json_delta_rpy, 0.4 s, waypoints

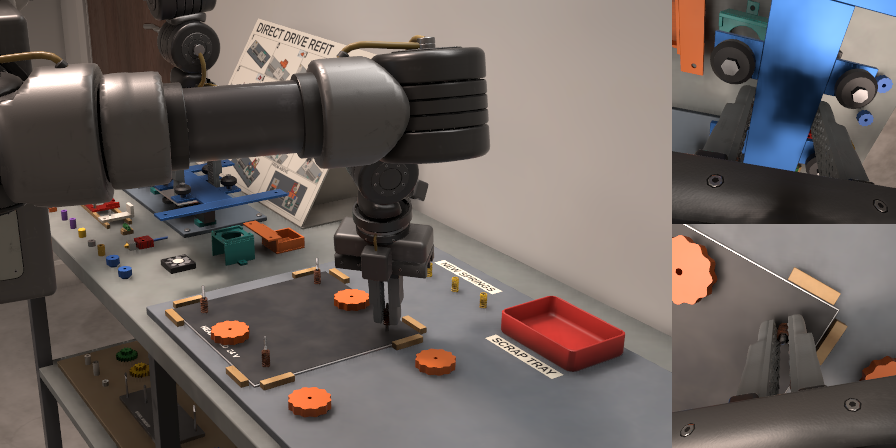R 535 -80 902, 13 15 -98, 75 -66 0, 9. L 403 276 975, 0 0 -100, -99 -13 0, 44. Camera 15 -1104 1456, 38 86 -36, 91 -41 -1

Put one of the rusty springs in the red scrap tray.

{"right": {"position": {"x": 12.8, "y": -5.6, "z": 37.6}, "rotation": {"roll": 0.0, "pitch": 0.0, "yaw": -2.7}, "grip": 0.05}, "left": {"position": {"x": -0.3, "y": 0.0, "z": 0.8}, "grip": 0.31}}
